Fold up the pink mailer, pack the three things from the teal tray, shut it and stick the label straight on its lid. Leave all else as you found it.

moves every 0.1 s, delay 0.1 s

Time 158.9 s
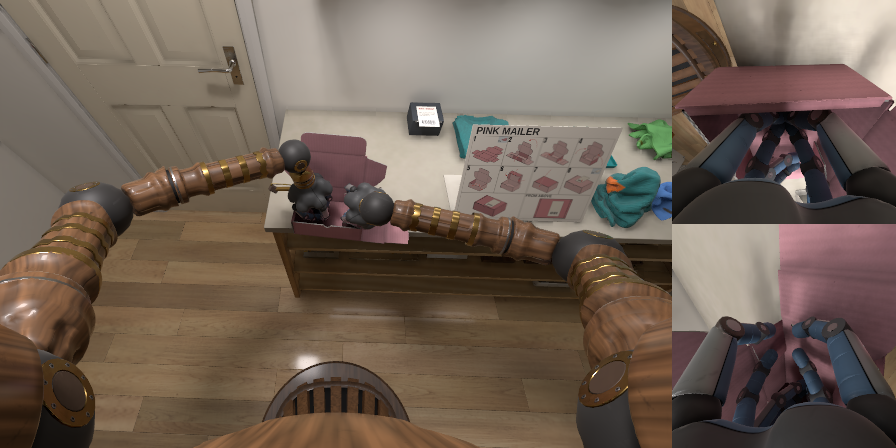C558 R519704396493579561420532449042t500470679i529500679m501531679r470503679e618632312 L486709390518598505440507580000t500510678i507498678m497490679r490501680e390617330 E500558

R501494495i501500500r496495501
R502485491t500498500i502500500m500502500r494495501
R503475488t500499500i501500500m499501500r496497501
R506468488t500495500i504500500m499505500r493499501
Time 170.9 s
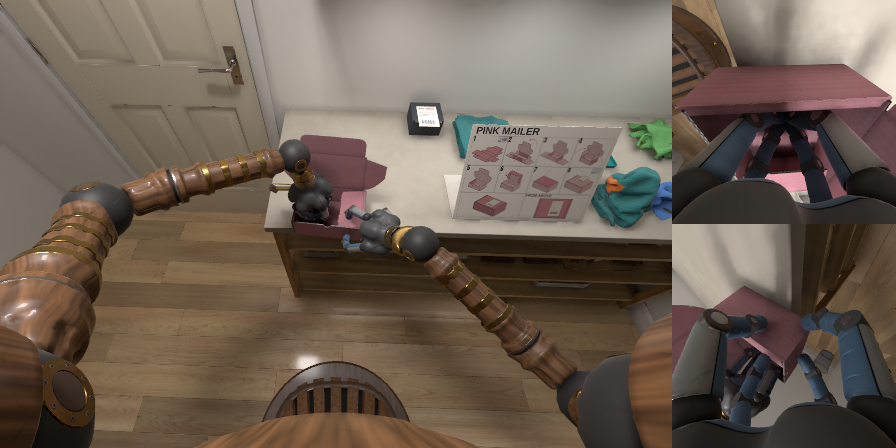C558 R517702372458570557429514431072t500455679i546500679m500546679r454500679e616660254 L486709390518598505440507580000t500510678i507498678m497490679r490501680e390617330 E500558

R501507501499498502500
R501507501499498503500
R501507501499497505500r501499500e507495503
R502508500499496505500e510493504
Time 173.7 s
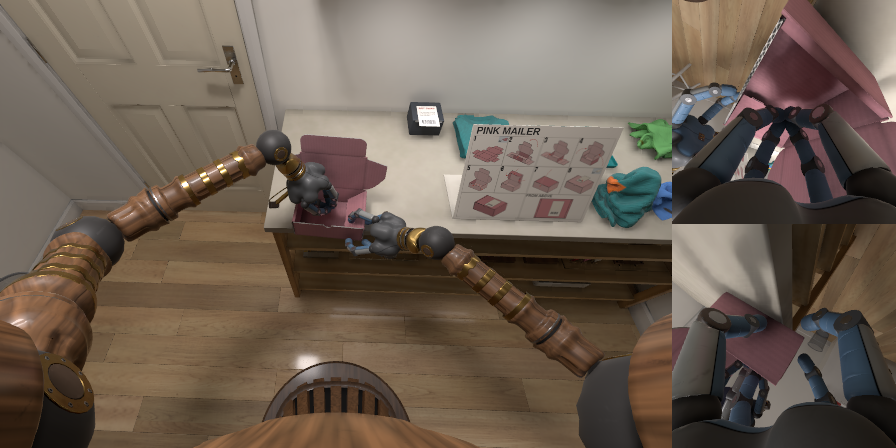C558 R518708373441564549436500423073t500454678i546500679m500546679r455499678e626653258 L493695388545589504412543521004t500512679i509499679m497489680r488501680e383629316 E500558

Rt500504499i493500498m500493498r507501498 L502496501486477488500t500502500i502502500m501500499r500499499e502518483
Ri492500498m500493498 L502496501485478488500t500498500i499502500m501503499r503499499e503517483
Ri495500499r506500498 L502496501484479488500e506517484
Rt500501500i500499500m501500500r504499499 L502496501483479488500e507517484
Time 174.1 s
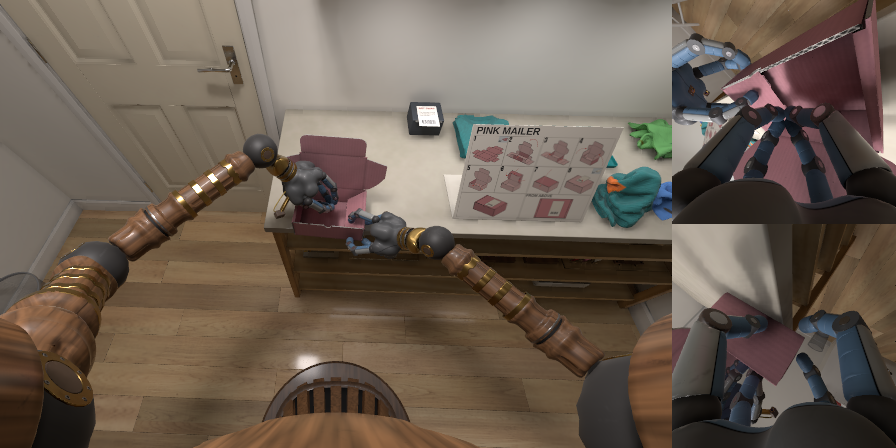C558 R518708373441564549436500423066t500456678i540500677m500541677r455501678e626653258 L495692389559580504422559480006t500514679i511500679m498488680r487502680e384638308 E500558

Rt500499500i503500501m500503501r503499500 L502496501483480488500t500496499e507516485
Ri504500501r502499500 L502496501482481488500t500495499
Rt500499500m500503501r501499500 L507499501483484489500
Ri502500501 L514503501485487491500t500497497i496502497m500506496r506499496
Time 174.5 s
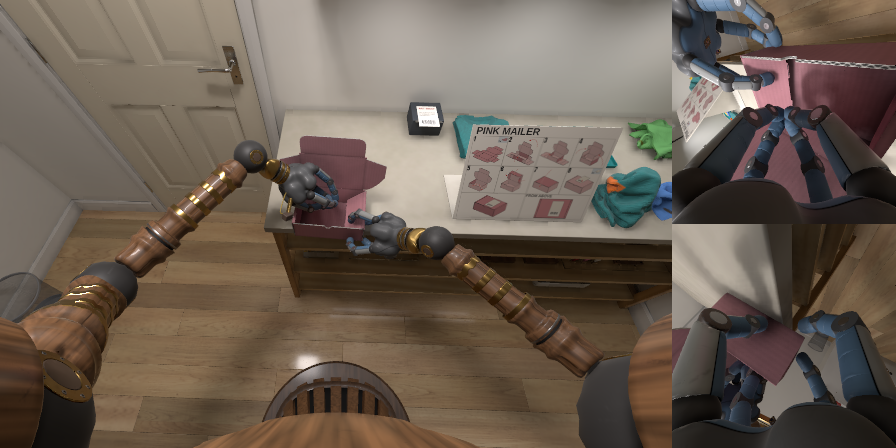C558 R518708373441564549436500423067t500455678i541500678m500542678r454500679e626653258 L496691390572570504445560442005t500512680i511500680m498488680r487501681e387645301 E500558

Ri501500500r502500499 L520507501490491494500t500497496i495502496m500507496r507500496
Rt500501500i499500500m500499500r504500499 L520509500
L513505499
Rr505499499
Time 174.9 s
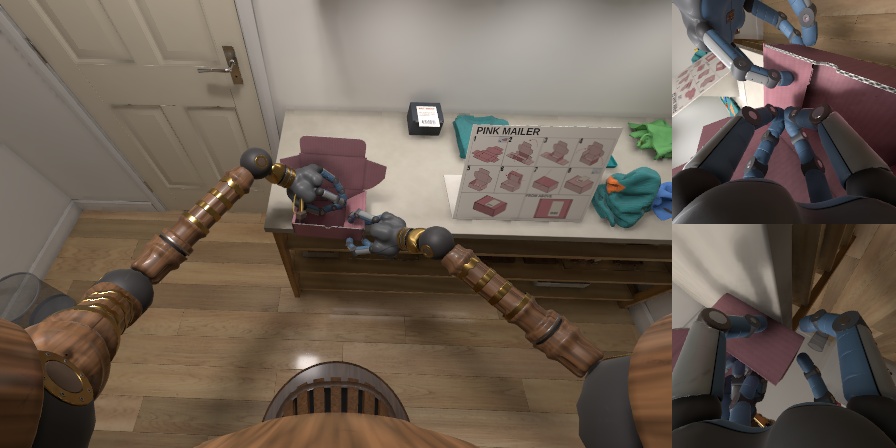C558 R518709373441564549436500423069t500455678i543500678m500543678r453501679e626653258 L504693391577563503459554426004t500512679i510500679m498489680r488501680e393649300 E500558

hold
R499499499t500499500i501500500m500501500r503499499 L500499499500500500500
Ri502500500m500502500 L507503499
R499500499r502500500 L514507500501500500500
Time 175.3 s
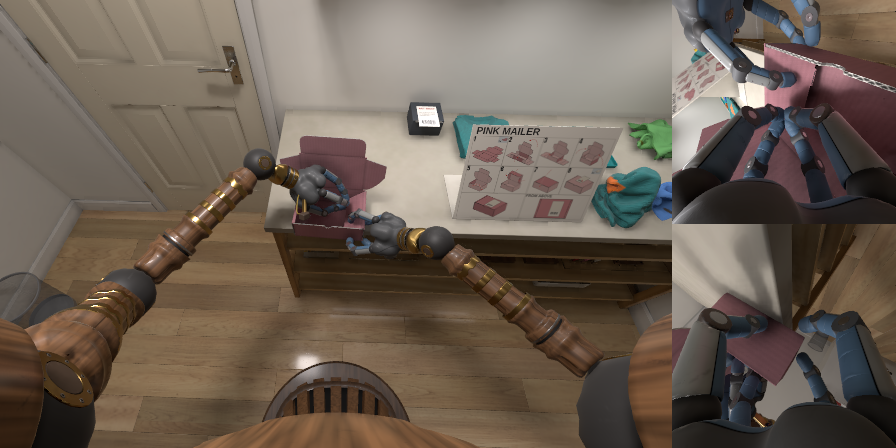C558 R518708373441564549436500423068t500455678i542500678m500542678r454501679e626653258 L505693391577563504459554427004t500513678i510500678m498489679r488502680e394649300 E500558

Rt500501500i499500500m500500501r503500500 L512506499m501505497
Rt500503499i496500499m500496499r506500498 L505501499
Ri495500499r508499498 Lt500497498
Rt500502500i498500499r506499498
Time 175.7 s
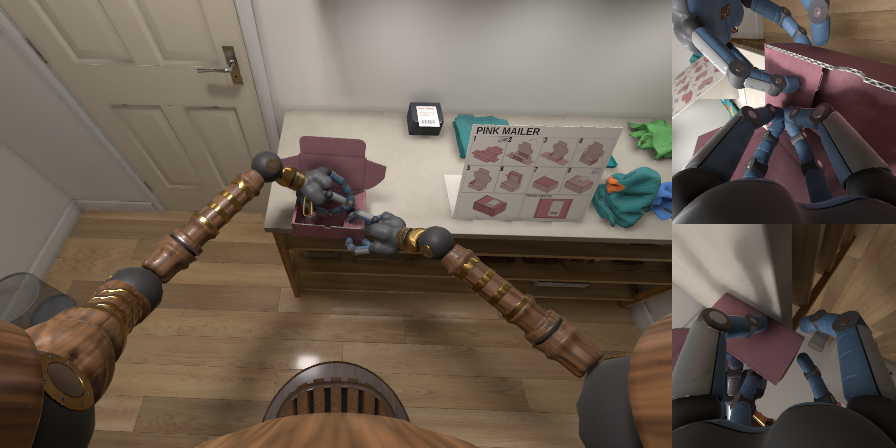C558 R518708373441564549436500423068t500455678i542500678m500543678r453501679e625653258 L509696391577563504459555427004t500513678i510500678m499489679r488502680e396650301 E500558

R499500498t500501500i501500500m500501500r504499499
Rt500500501i503500501m500503501r502499500
R500497498t500499500i503500501r501499500 Li496501498
R500494498i503500501m500503501
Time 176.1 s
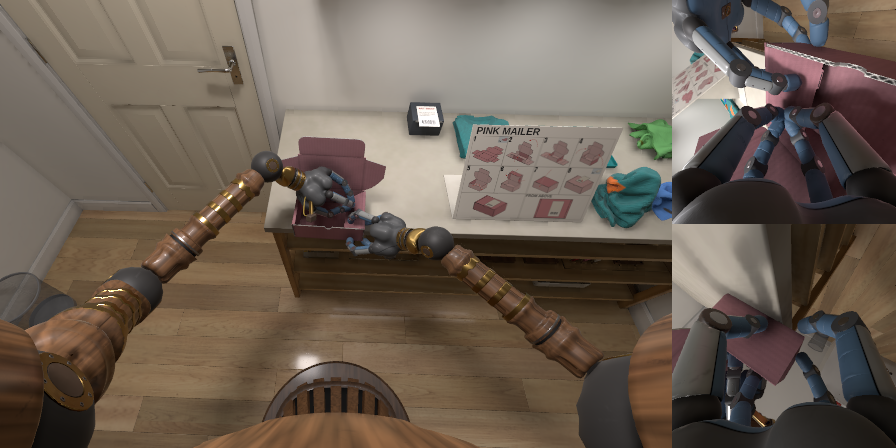C558 R518708372441564549436500423067t500455678i541500677m500541677r454501678e626653258 L509696391577563504459555427004t500513678i510500678m499489679r488502680e397650301 E500558

R500493498r501499500
R501492498
R505488496t500502500i498500500m500499500r504499499
R510484495t500503499i495500498m500496499r506499498
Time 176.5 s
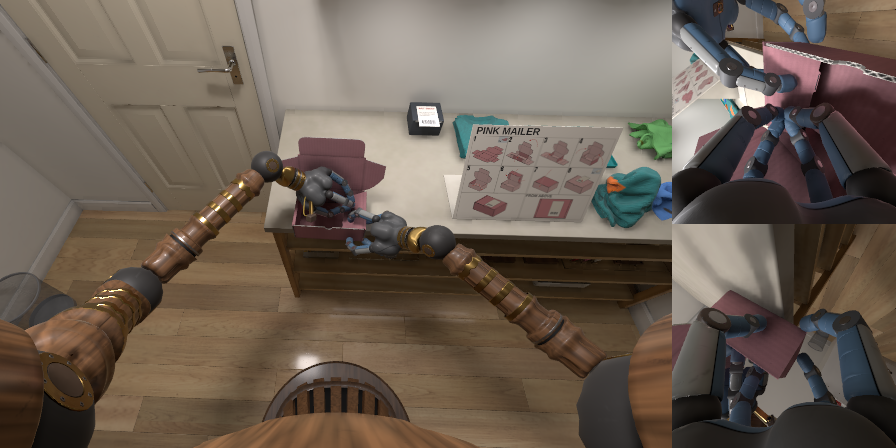C558 R518706372441564549436500423071t500454678i544500679m500544678r453501679e626652257 L509696391577563504459555427004t500513678i510500679m499489679r488502680e397650301 E500558

R514479494501500500500t500508498i487500496m500488497r514500496e511492495
R514475495500500500500t500512496i483500494m500483494r518500494
R512480500496499504500t500497502i504500502m500503502r497500502e522478514 Lt500495498i493501497m501508496r508499496
R508490507490497510500t500498503i504500504m500503504r496500504e527469531 L500500499t500488494i484500491m501517490r518499490
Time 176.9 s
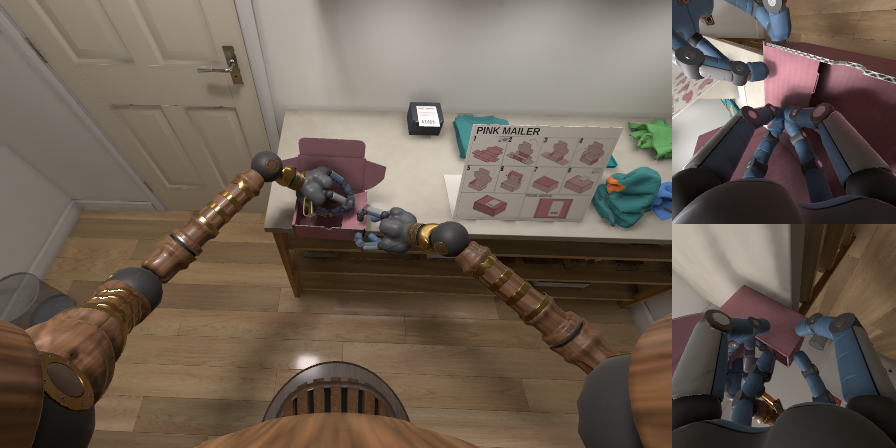C558 R524697370441564549436500423051t500462676i532500675m500533675r467500675e632648255 L509695391577563504459555427004t500513678i510500679m499489679r489501680e396650301 E500558

R508495513487497513500t500499503i503500504m500503504r497500504e521472533
R508495514486497514500t500504500r503500501e505489523
R508494514486496514500t500505500m500499500e488509513 Li484501491
R507494514485495514500t500507498i491500497m500490497r509500497e475521512 Lm501517490
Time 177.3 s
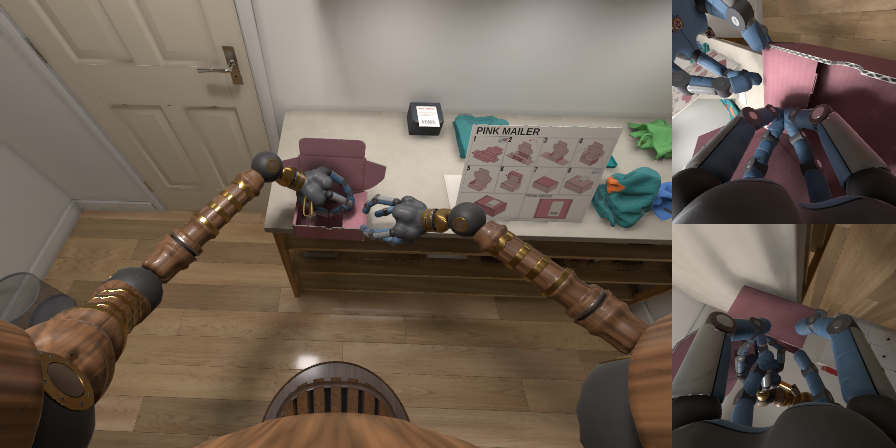C558 R527694374429561535441476423055t500461679i536500679m500536679r464500679e639639265 L509696391577563504459555427002t500511678i509500678m499490679r490501679e396650301 E500558

R505496516482495514500t500507498i490500496m500489496r510500496e474517523 Lt500489494
R503499518484496512500t500500501i502500500m500501500r498500500 Li484500491
R498503517491497507500i506500502r494500502 Lt500488495m501518491r518499490
R495505512t500497501 Li483500491
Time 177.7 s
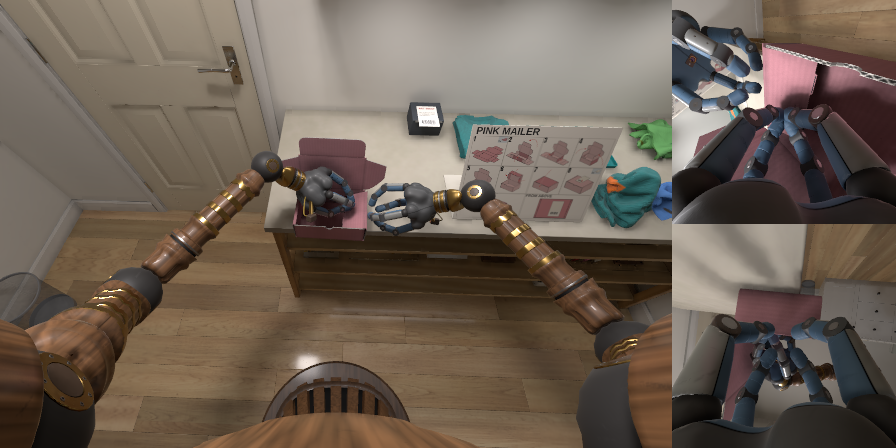C558 R530692381416551516454447429041t500468678i528500676m500528677r471500676e630645274 L509696391577563504459555427002t500511678i509500679m499489679r490501679e396650301 E500558

R496503504t500499500m500503501 Lm501518490
hold
Lm501519489
hold
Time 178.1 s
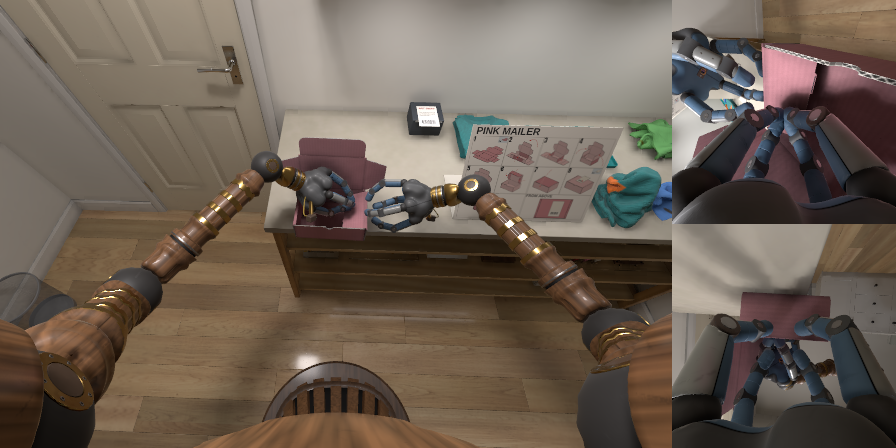C558 R529694384414550514456444430050t500465679i534500678m500534679r465500679e628645278 L509696391577563504459555427001t500510679i509499680m499489680r489501680e396650301 E500558

hold
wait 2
R499499499
hold
hold
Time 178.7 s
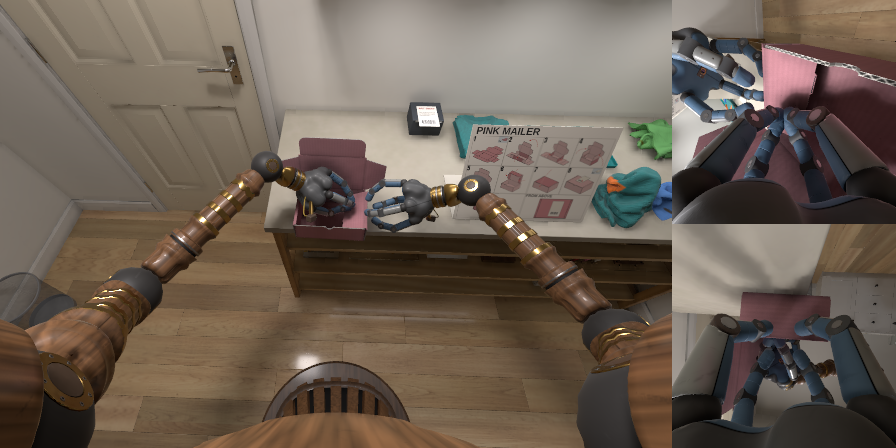C558 R528694384414550514456444430050t500465679i534500678m500534679r465500679e628646278 L509696391577563504459555427001t500510679i509499680m499489680r489501680e396650301 E500558

R494500500500499500500
R489501502500497500500 L499500499
R488502503500496500500 L497505498500498499500
R489501503500497500500 L495511497500496499500
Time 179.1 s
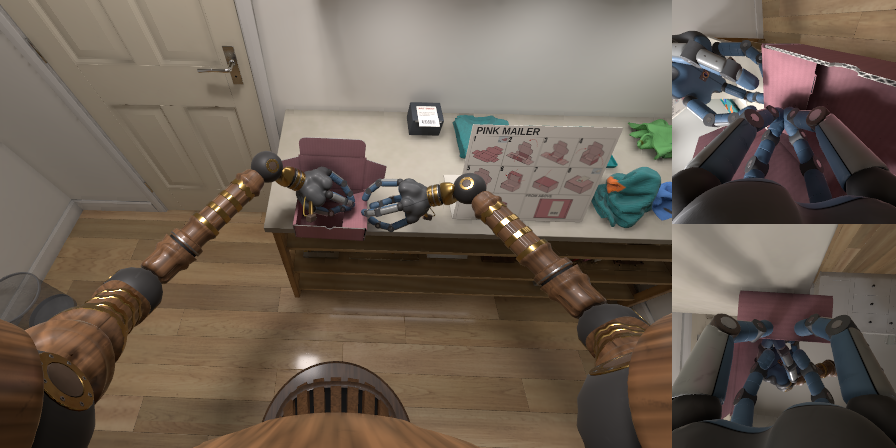C558 R525694385414550511458444429050t500465679i534500678m500534679r465500679e626646280 L509696391577563505460555427001t500510679i509499680m499489680r489501680e396650301 E500558

R493500501500498500500 L496513496500496500500t500486492i480501487m501522486r522500486
L497512496500497500500t500488493i483501489m501519489r519499489
R499499499 L500513496
Ri500501501 L501514497t500488493i481501489m501520488r520500488
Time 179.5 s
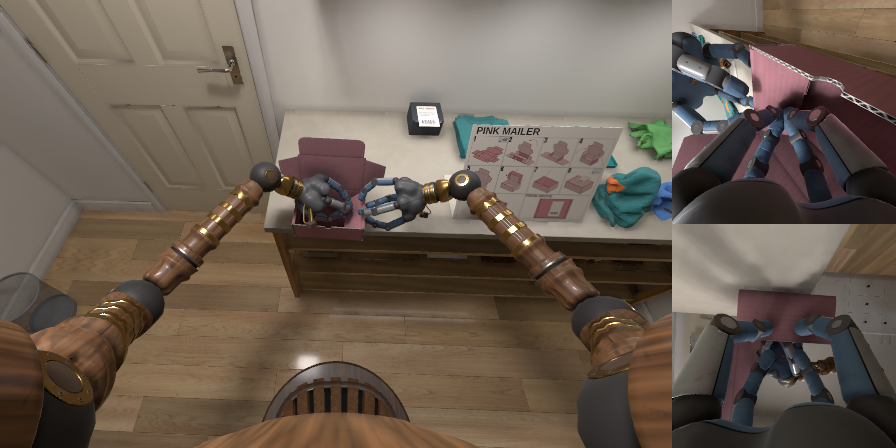C558 R524695385414550509460444428050t500465679i535499679m500534679r465500679e625645284 L508701390578562508464555425001t500510679i509499680m499489680r489500680e397654296 E500558

L503513497t500487492i481501488m501521487r521500487e503500503
L505511497t500485491i478501486m501524485r524500485
L506509497t500483489i475501483m501527482r527500482
L507506496t500481487i472501480m501530479r530499479
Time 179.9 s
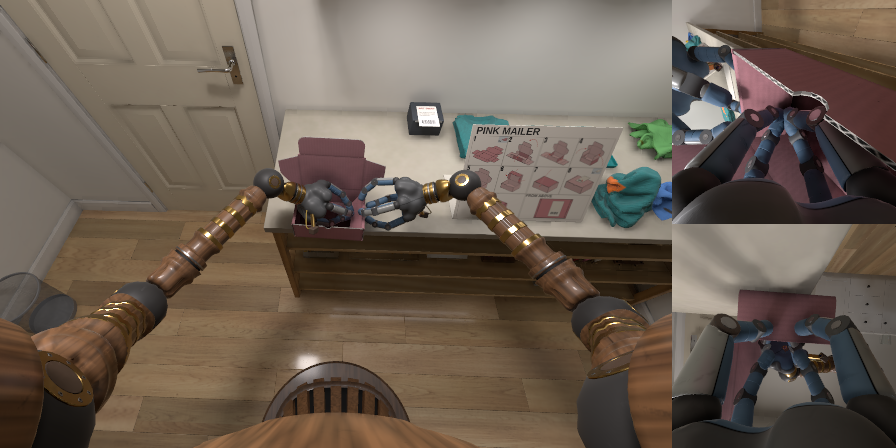C558 R524695385414550509460444428050t500465679i535500679m500534679r465500679e625645284 L509707389578562508464555425001t500510679i509499679m499489680r490501680e399655295 E500558

R498500499 L507503496t500479486i469501478m502533477r533499477
R497500499 L507500497t500477485i467501475m502535474r535499474
R496500499 L508499497i468501476
R495500499 L510499497i468501476m502534475r535499474
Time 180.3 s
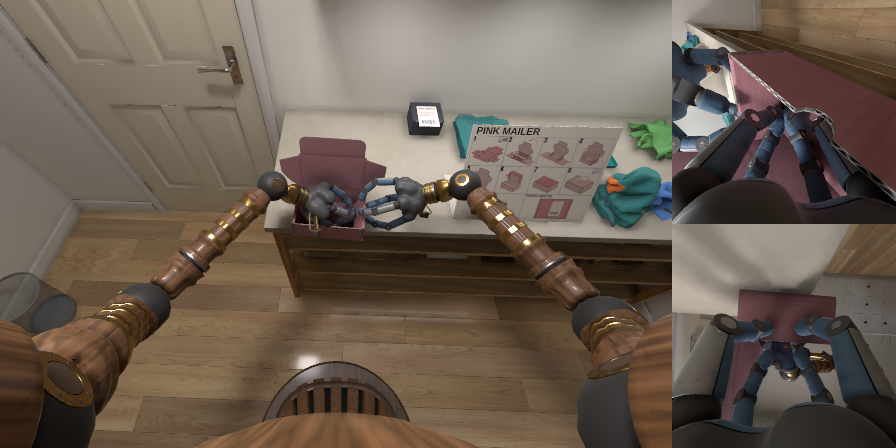C558 R524695386414550509460444428050t500465679i535500679m500534679r465500679e625645284 L511708389577563509464555425000t500510679i508499679m498490680r490501680e400655295 E500558

R494500499 L511499496t500482489i475501483m502527482r528499481
R492501499 L512498495t500489493i485500490m503517489r519500488
L512498495t500496497i494499496m504508495r509500494
R491501498 L510497496t500497498i497499498m504505497r506500496
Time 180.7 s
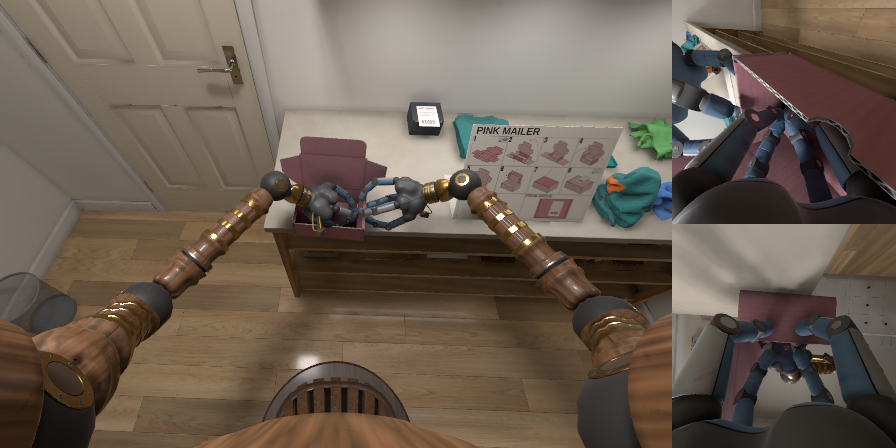C558 R524695386414551509459444428049t500465678i535500679m500534679r465500679e625645284 L513708388577563509464555425001t500511679i508500678m497490680r489502680e401655295 E500558

L508497497t500497498i497498498r507501496
R492500499i500500499 L507496498
L506496498m503506496
Rt500499501 Lt500496497i498497498r507500496
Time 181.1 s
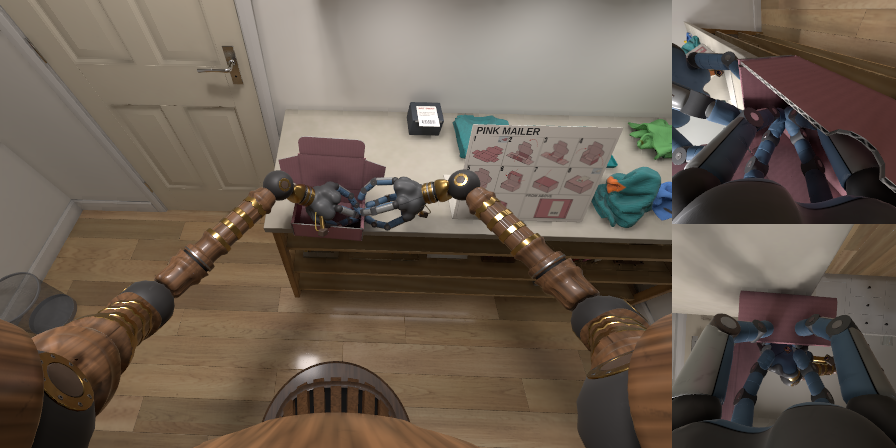C558 R523695386414551510459444428049t500466678i535500678m500534679r465500679e625645284 L515707388577563509464555425004t500513680i507500678m497489680r488502680e402655296 E500558

Ri500499500 Lt500497497i499496499m503505497
R493501497i500499501
hold
Lt500497498i499495499
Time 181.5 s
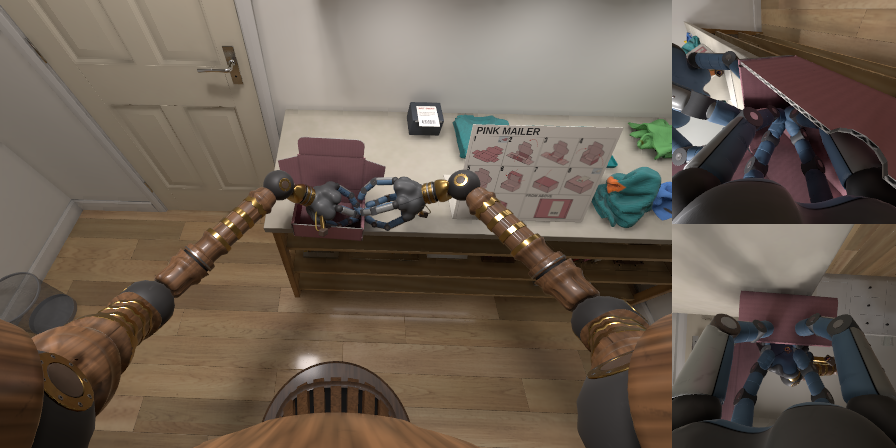C558 R523695386414551510459444428049t500466678i535500678m500534679r465500679e625645284 L515707388577563509464555425005t500514679i507501677m497489679r488502680e402655296 E500558

R494501498t500495501i503499501m500503500r497500500
R498499498t500494501e499498504 L499498498i500495499m503504497
R503497497t500495501i503501501m500503500 L493498498
R508496497t500497501i503501501 L488498499i499496499
R510494498500500499500t500503500i498501500m500497500r502500500 L486498500t500498499m501505497r506500497
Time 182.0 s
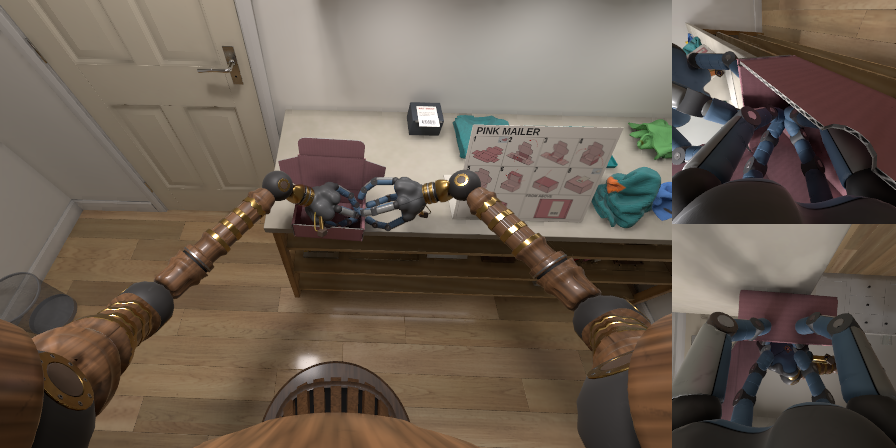C558 R524695385414550509460444428057t500461679i537499679m500537679r463500679e626645284 L514707387577563508464555425006t500513678i510499678m499488679r489502680e401656295 E500558

R507490499499501489500t500507499i495500500m500495500r504500500 L490499500
R503487499498501479500t500507499i494500500r504500500
R500485498498501474500t500506500i494500500m500495500r504500500e525451539
R499486498499501474500t500505500i494500500m500495500r504500500e517449544 Lr505500497
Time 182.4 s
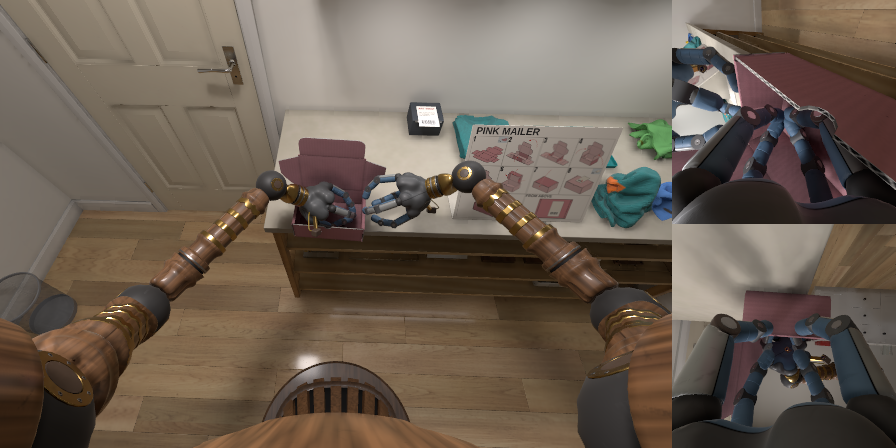C558 R527691385423563509450450429048t500466679i534500679m500534679r466500679e632637288 L511707388578563508464555425006t500513678i510498678m499487679r489502680e400656294 E500558

R496489499499501476500t500505500i494500500m500495500r504500500 Lm500505497
R493492499498502479500t500505500i494500500m500495500r505500500
R490495499499502481500t500505500i494500499m500495500r505500500
R489497499499501483500t500505500i494500499m500495500r505500500 Li498498499
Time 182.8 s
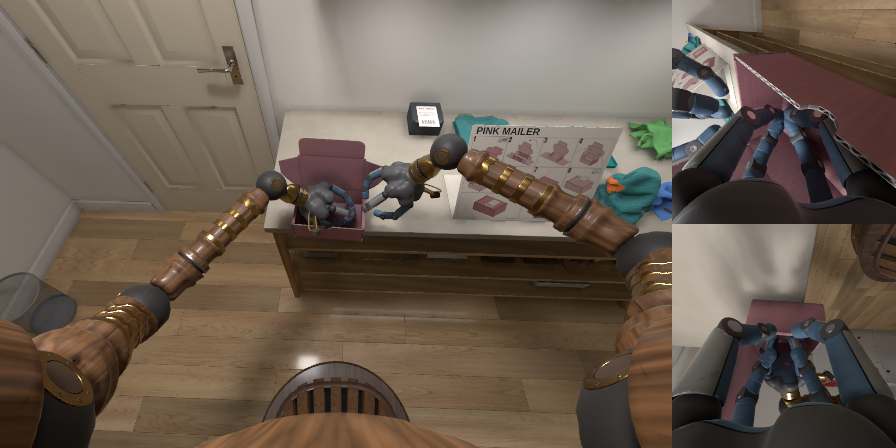C558 R527688385451587509434469431036t500473679i527500679m500528679r470500679e636618305 L511707388578563508464555425006t500513678i510498678m498487679r489502679e400656294 E500558

R488498499499501484500t500505500i494500500m500495500r505500500
R489498500499501484500t500505500i495500500m500495500r505500500
R489499499499501484500t500505500i495500500m500495500r505500500
R490499499499501485500t500505500i494500500m500494500r505500500
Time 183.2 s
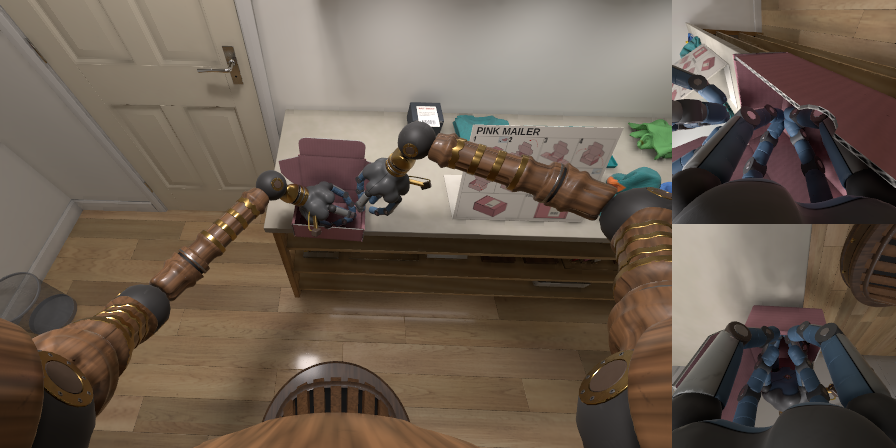C558 R523687385474596508427486433024t500479679i520500679m500522679r476500679e627608321 L511707388578563508464555425006t500513678i510498678m498487679r489502679e400656294 E500558

R493498499500500491500t500506500i495500500m500494500r505500500
R497499499500500497500t500506500i494500500m500494500r505500500 Lt500499499
Rt500506500i494500500m500494500r506500500
Rt500506499i494500499m500494499r506500499
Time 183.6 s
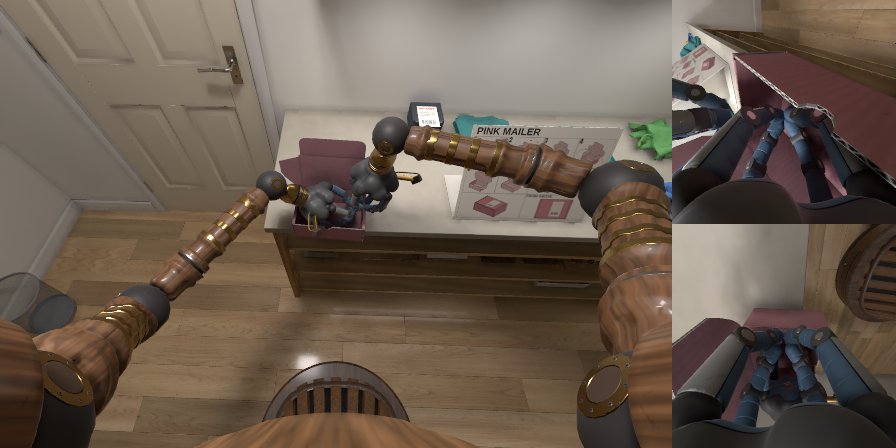C558 R521687385488599508425496434010t500486679i514500679m500516680r482500679e620604329 L511707388578563508464555425006t500513678i510498678m498487679r489502679e400656293 E500558

R501499499t500506499i493500499m500493499r506500499
Rm500493499r506500500
R500499499r506500500
Rr508500499 L500499500i499498499
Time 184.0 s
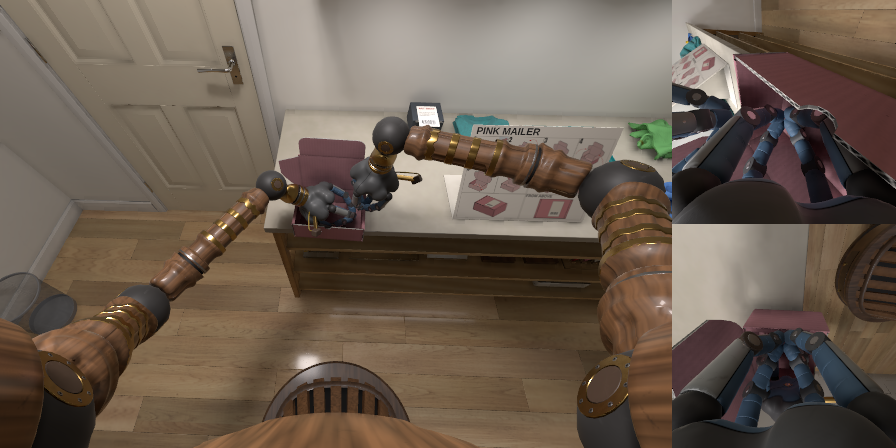C558 R521687385488599508425496434003t500490680i512500681m500512681r487500680e620604329 L511707388578563508464555425007t500514678i510498678m498487679r489502679e400656293 E500558

Rt500507497i490500495m500491495r507500496
Ri489500495m500490495r508500495
Ri490500495r507500495 Lm500504498
hold
R500499499i491500495m500491495r507500496
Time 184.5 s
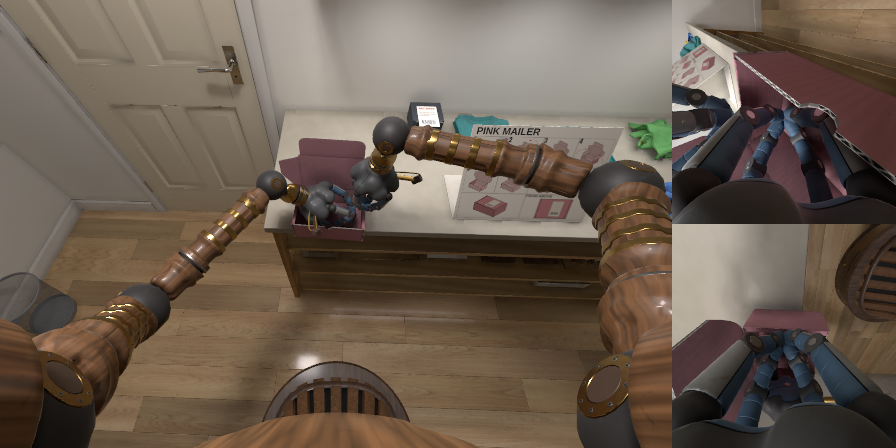C558 R521687385488599508425496434001t500490681i511500681m499510681r487500681e620604329 L511707388578563508464555425007t500514678i510498678m498487679r489502679e400656294 E500558

Lt500499499
Rt500506496i491501495
R500502498
R499506498500501500500e496502502
R499509499i492501495m500491495e495502503 Lr504499497
R499509500500501499500
R499508499t500505497m499492496r507500496
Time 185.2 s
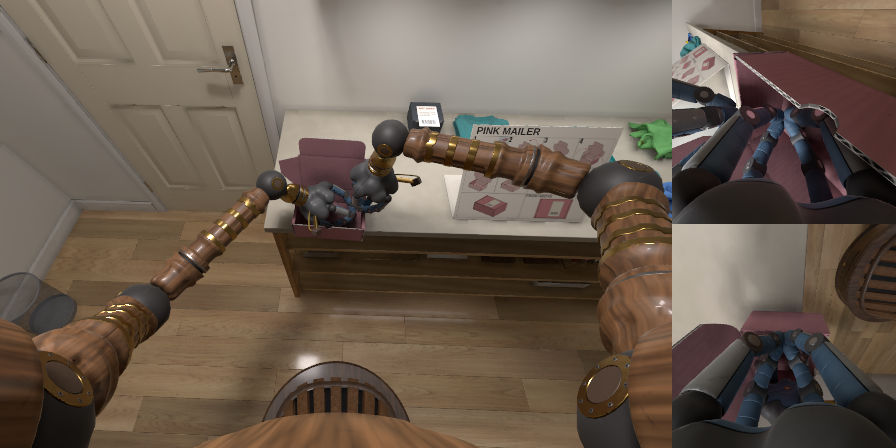C558 R521690385488599507425496434001t500490680i511501681m499510681r488500680e620604329 L511707388578563508464555425007t500514678i510498678m498487679r489502679e400656294 E500558

R499508499m499492495
R499510499 L499500499
R498513500i494501497 Lr505500498
R498516500t500504497m500492496
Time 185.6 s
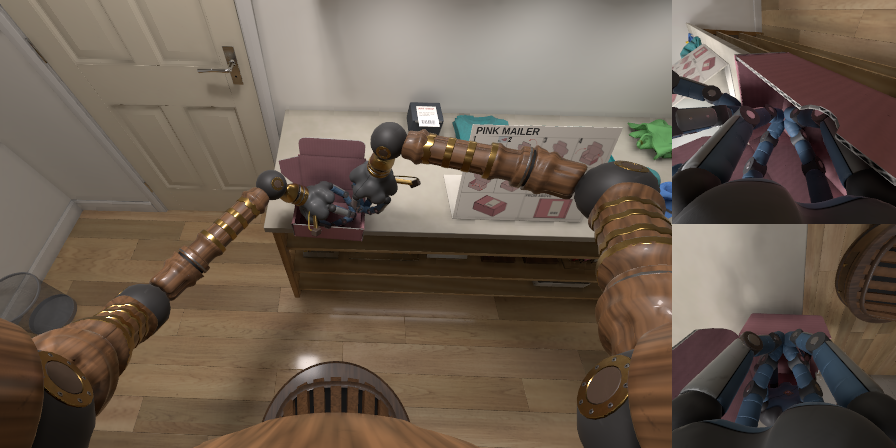C558 R521691385489599507424496435001t500490680i509502679m498511680r487500680e619605330 L511707388578563508464555425007t500514677i510498678m498487679r489501679e400656295 E500558

R498518500m500492496
R497519501i496501499r507499496
Rt500503498
Rt500506497i493500498m501488493r511499494
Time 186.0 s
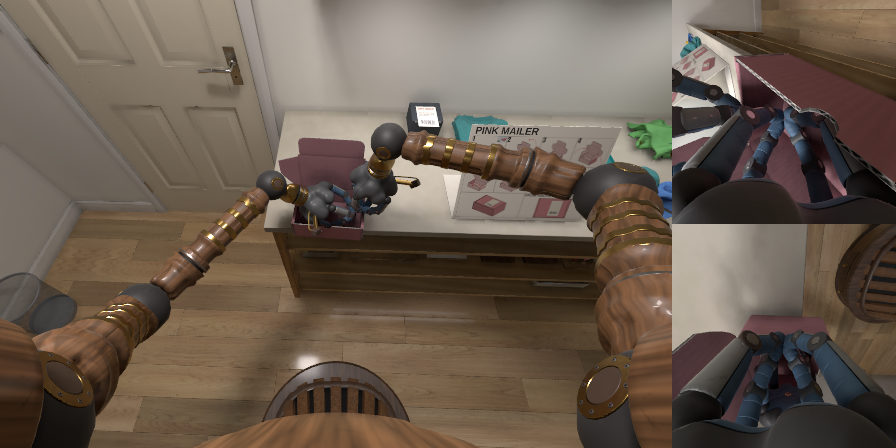C558 R521692386489599507424496435002t500491679i508503677m497512681r487500680e618606331 L510707389578563509464555425007t500514677i510498678m498487679r489502679e400656296 E500558

Rt500507497i492499498m502487493r512499494
Rt500508496i491499497m502485492r514499493
Rt500509495i489498496m503484491r515499492
Rt500510495i487498495m503482490r517499491
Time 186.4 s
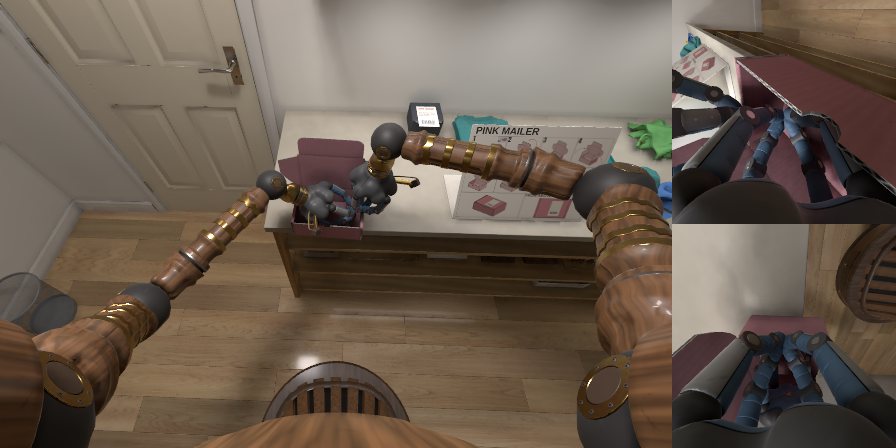C558 R521692387488599507424496435001t500491679i507503677m496512681r486500680e618606331 L511707389578563508464555425007t500514677i510498678m498487679r489502679e400656296 E500558

Rt500511494i486498494m503481489r518499490
Rt500512494i485497494m503480489r519499490
Rt500513493i484497493m504478488r521499489
Rt500514493i483497492m504477487r522499488
Rt500515491i481497490m505475485r523499486
R499518498t500516491i480497489m505474484r524499485
Rt500514492i483497491m504477486r522499487
Rt500507496i492498497m504486492r513499493
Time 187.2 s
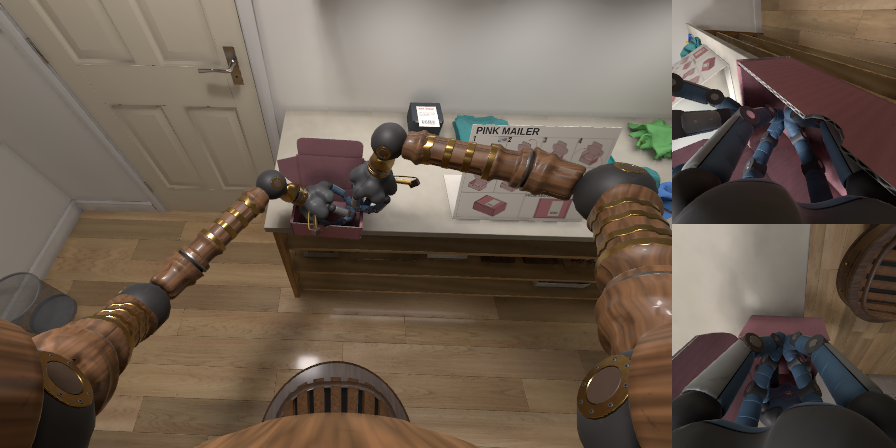C558 R521692387488599508425496434001t500492680i506504677m495512681r486501681e619606331 L511707389578563508463555425007t500514677i510498678m498487679r489502679e400655296 E500558

Rt500504497i497498499m503490495r509498495
Rt500504497i497499499m503490495
R500518498500501499500t500504497m503490495r509498495
Rm502491495
Ri498500500r508498496
Rt500504498r508497496
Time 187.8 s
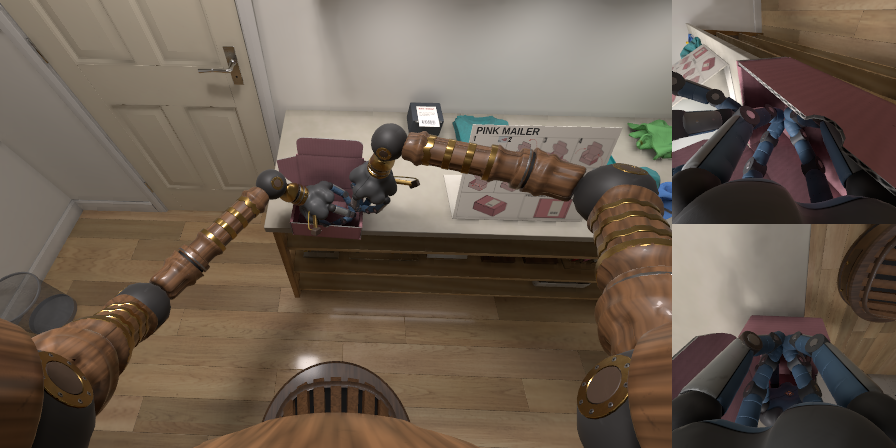C558 R521692387488599509424496435003t500490679i506504677m495513681r485501681e619606330 L511707389578563508463555425007t500514677i510498678m498487679r489502679e400655296 E500558

Rt500503498m502491495
Ri499501500 Li498498499m500505498
hold
Rm501492495
Rt500503498
Rt500502498m501492496r508496496
Ri499502500
Rm501492496r508496496
Ri500502501r508496496
Rt500502498m500493496
Ri500502501
Rr508496496
Rt500502499
Ri501503501
Rr508496497
Rr508495497
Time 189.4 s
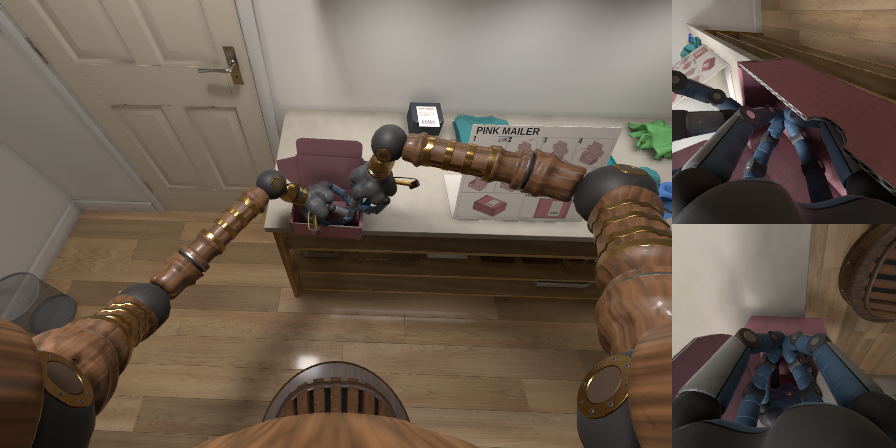C558 R521692387488599509424497435005t500489678i506503675m494513680r484501680e619606330 L511707389578563508463555425006t500514677i510498678m498488679r489502679e400655295 E500558

hold
Ri501502501m500494497r507495497
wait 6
Rm501494497
Rr506495497
Rm501495497
hold
hold
R500511497499501498500 L493495500i499498499m500503497r504500497
R500507496500501497500 L485490501t500506500i506498500m500496499r497500499e489496498
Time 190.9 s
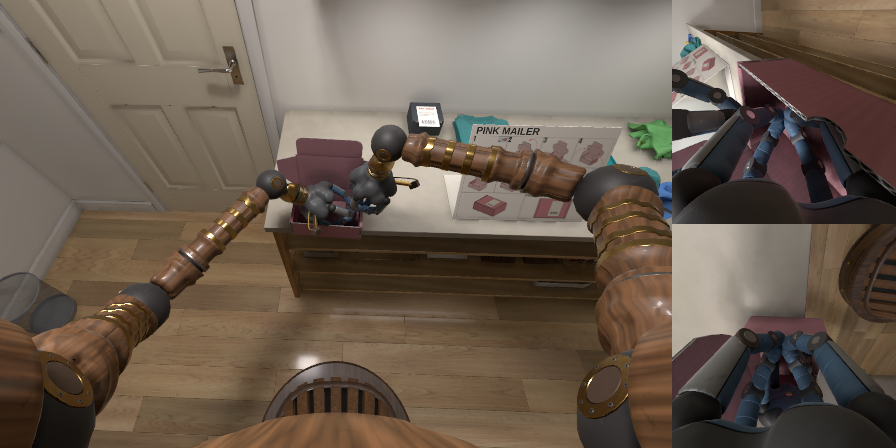C558 R521692387488599509424497435005t500489678i506503675m494513680r484500679e619606330 L510706389578563508463555425006t500514677i510498678m498488679r489502679e400655295 E500558

R500503495500501496500 L478483500t500515501i518498501m500485500r485500500
R499499495500500496500 L473477499t500519501i522499502m501480501r480500501
R499495495501500497500 L469472497m501484501r484499501
R500492496501501498500m499495497 L467470496i508501501m501492501
